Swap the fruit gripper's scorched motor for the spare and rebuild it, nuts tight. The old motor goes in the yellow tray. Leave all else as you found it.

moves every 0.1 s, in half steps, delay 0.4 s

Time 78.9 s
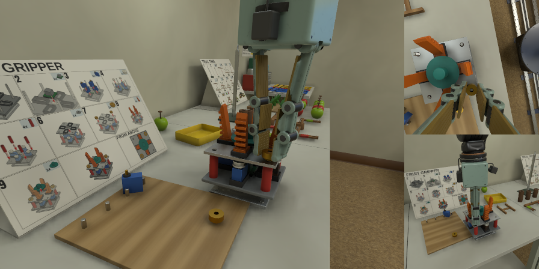C518 R529536349500600500579500439024e579347324

R500500500500414500500
R501500498500414500500
R501500498500414500500
R501500498500414500500
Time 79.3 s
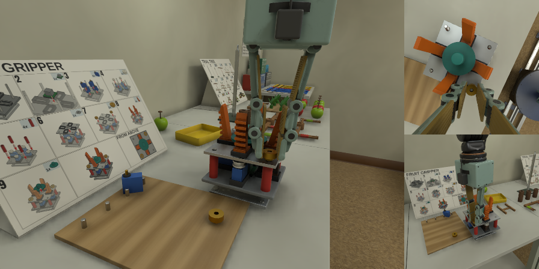C518 R529536349500600500600500496024e579347324

R501500498498414499500
R501500498500414500500
R503500500500414500500
R503500500500414500500
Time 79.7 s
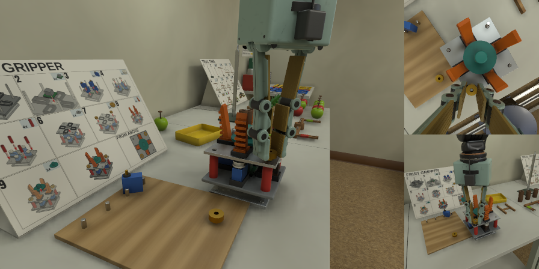C518 R529536349500600500583500556024e579347325

R503500500500414497500
R503500500501414498500
R503500500500414500500
R503500500500414500500
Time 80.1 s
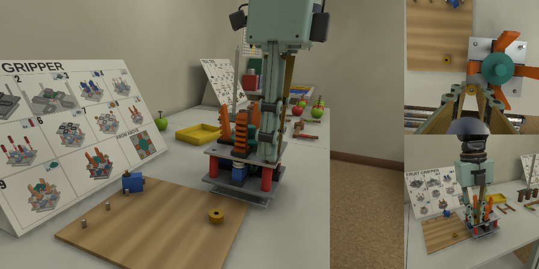C518 R529536348499600500535500594024e579347325

R502500501501414498500
R502500501501414498500
R502500501500414500500
R502500501500414500500
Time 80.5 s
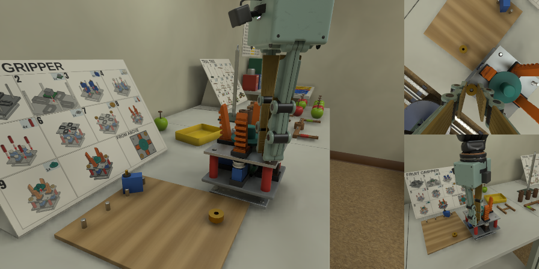C518 R529536348499600499474500596024e579347325

R502500501501414498500
R502500501501414498500
R502500501500414500500
R502500501500414500500
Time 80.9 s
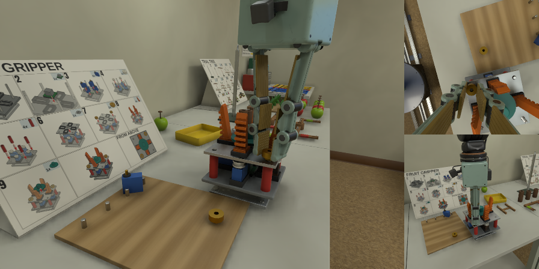C518 R529536348499600499422500563024e579347325

R502500501500414500500
R502500501503414500500
R502500501502414501500
R500500500500420500500
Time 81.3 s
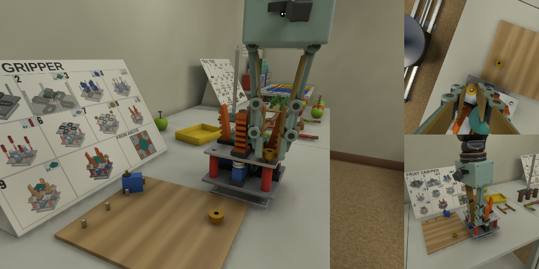C518 R529536348500600499400500506024e579347325

R500500500500448500500
hold
R502500501500498500500
hold
